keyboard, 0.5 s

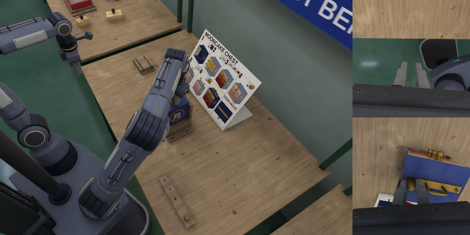R -3 801 647, -1 100 0, -73 -1 68, 18. L -420 763 786, 0 100 0, 43 0 -90, 16. Base. Camera 1023, 0 82 57, 100 0 0

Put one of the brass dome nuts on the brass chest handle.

R> f4 k1 e40 x18
